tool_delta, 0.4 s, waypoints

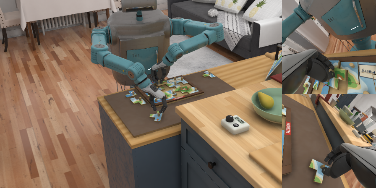R 30 909 1513, -1 100 0, 88 1 -47, 18, tips 15 30 124, 24 63 125, 6 63 125. L 48 905 1818, 0 100 1, 93 1 -37, 5, tips 14 -36 124, 23 -55 126, 6 -56 125. Base. Camera 968, -3 48 88, 100 6 0

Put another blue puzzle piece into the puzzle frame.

R500500500500500500499t500500500i500500500m500500500 L500500506500500500495t500497499i500502499m500502499 B500500500
